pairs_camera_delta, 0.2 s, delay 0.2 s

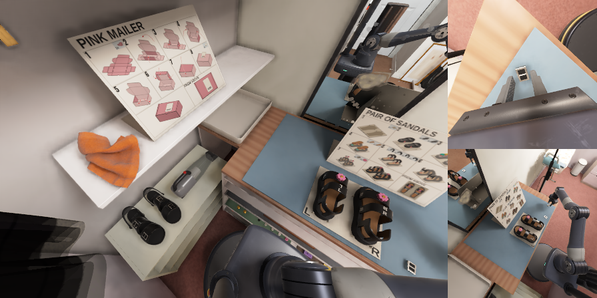R 840 471 477, 1 59 80, -95 25 -18, 35. Base. Camera 708, 0 -59 -80

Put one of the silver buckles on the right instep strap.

position x=-1 y=+10 z=+17 | base forward=+0 left=+0 turn_left=+0.0
